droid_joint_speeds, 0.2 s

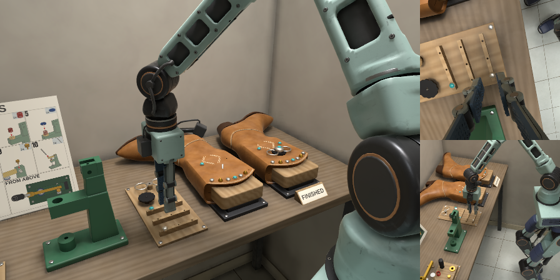R joints 33 39 41 112 143 -43 137, 487 -8 904, 1 -1 -100, -95 30 -1, 24. Torso joints 378. Base. Camera -23 380 1345, 63 -65 -42, -72 -69 0

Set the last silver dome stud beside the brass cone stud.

[-0.29, 0.25, -0.26, 0.01, -0.24, 0.27, 0.28, 0.83, 0.001, 0.000, 0.000, 0.00]
